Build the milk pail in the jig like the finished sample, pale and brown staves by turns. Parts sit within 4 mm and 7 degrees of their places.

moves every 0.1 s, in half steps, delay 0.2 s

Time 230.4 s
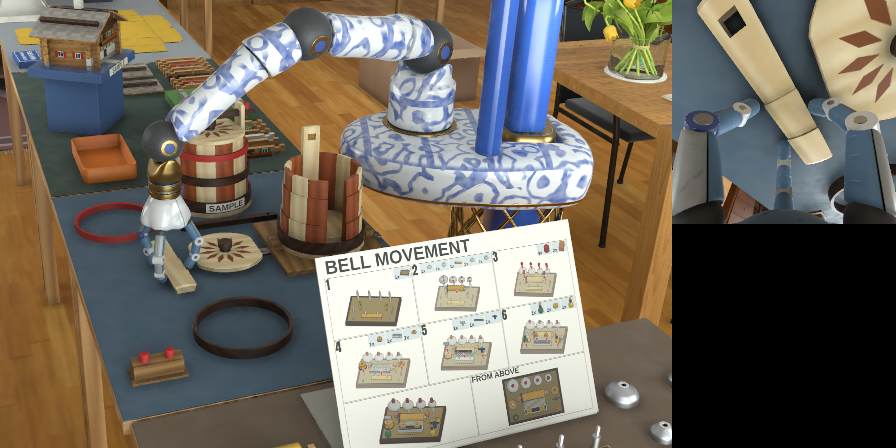C526 R431721647500600500581500442060t500462647i533519647m467519647e492616680

Rt500509496i485491494m512494495
Rm512495496
Rt500510498i484490495m511496497
Ri484488494m509500498
Ri486488495m508501499
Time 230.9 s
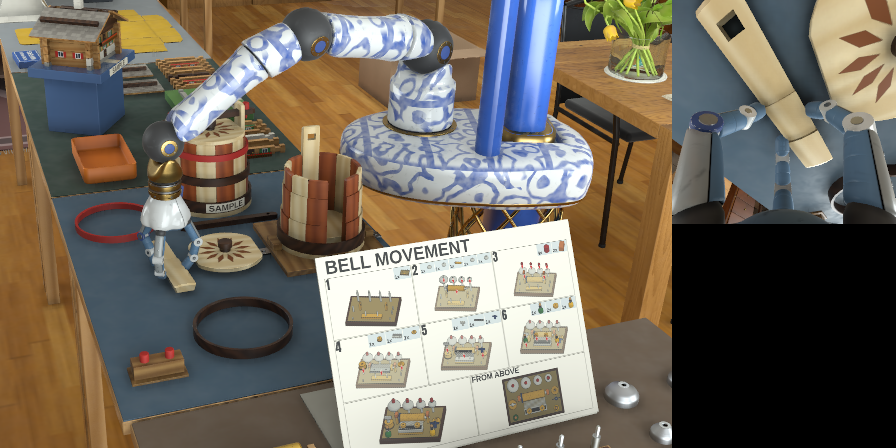C526 R431722647500600500581500442047t500468645i530519646m474512644e492616680

hold
hold
R501500502i486487495m509502498
Re482494522
Re471492536
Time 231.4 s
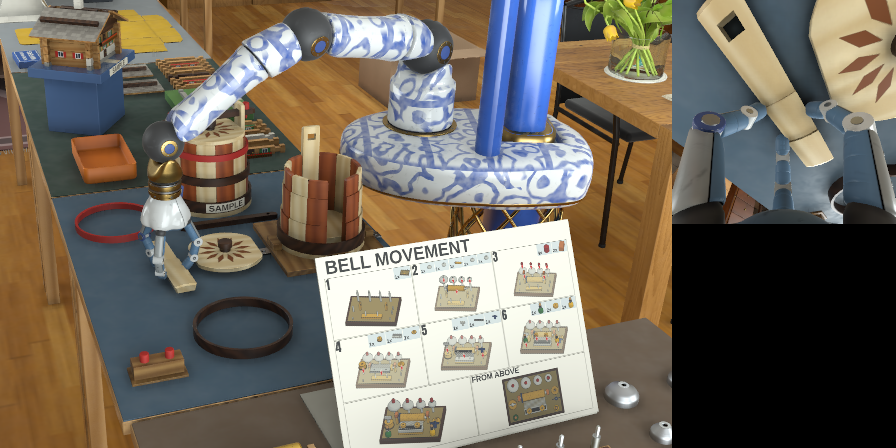C526 R431722647500600500581500442047t500469646i530519646m475512645e492616680

Ri486486495e468494541
Re472498538
Re472502540
Rm507502498e475504537
R499492498
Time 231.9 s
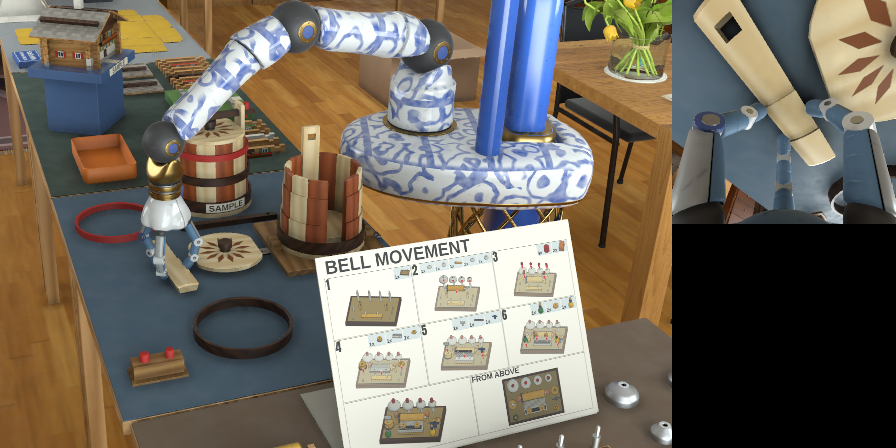C526 R431722647500600501581500442047t500469646i532518647m477513645e486615687

R503482497501500502500
R515464487507496508500
R529444477513492517500i484487494m505503499
R553428468523488529500
R578420462530484537500
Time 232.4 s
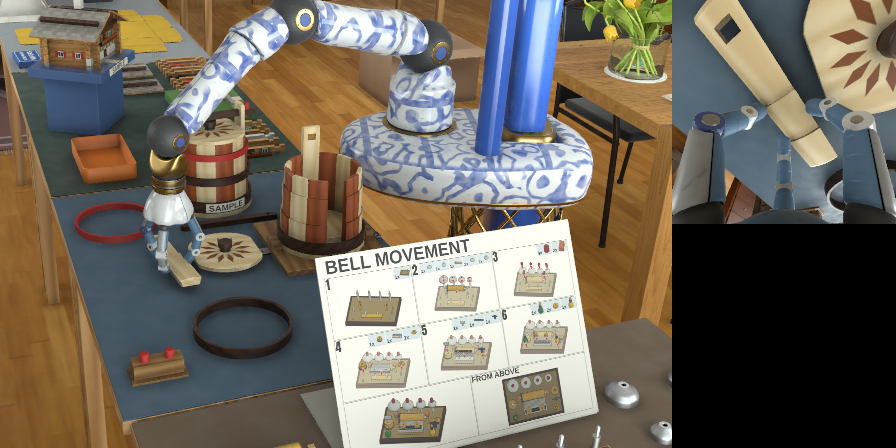C526 R432716646496600504582505443047t500469646i532517647m477513645e485612690

R603426467533482540500
R621438479534484538500
R633454490534486536500
R639464498535486533500
R642474508534488532500
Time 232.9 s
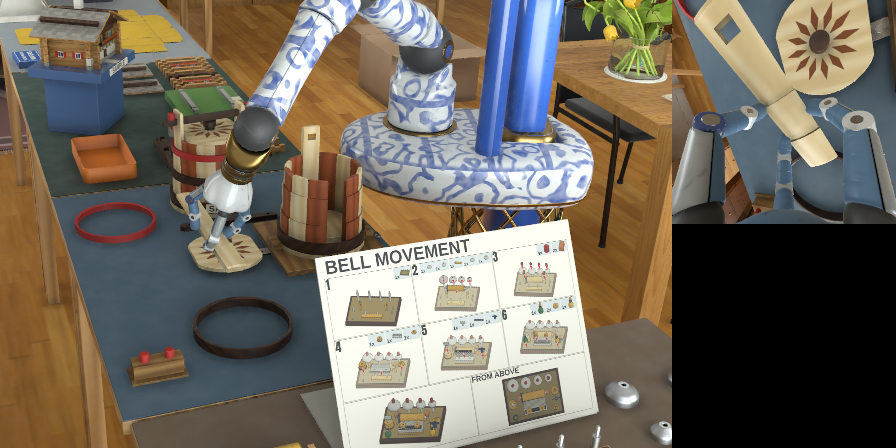C526 R455699639463589525581544461047t500469646i532517647m477514645e512591675

R640482515534490532500m504503500
R640490521536490531500
R641496527536490531500
R638502536538492530500
R636506543541494532500
